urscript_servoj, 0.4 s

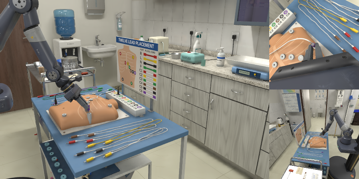R joints 32 51 108 0 -17 0, 482 -264 106, 52 -33 -79, -53 -85 0, 11. Torso joints 577. Base. Camera 103 -1300 563, 51 79 -32, 84 -55 -1
servoj([0.5595, 0.8879, 1.8766, 0.0033, -0.2907, -0.0045])
rq_move(230)
set_torso([0.577])
set_base([0.000, 0.000, 0.0000])

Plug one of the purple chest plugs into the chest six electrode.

servoj([0.5614, 0.9178, 1.8660, -0.0002, -0.3099, -0.0023])
rq_move(255)
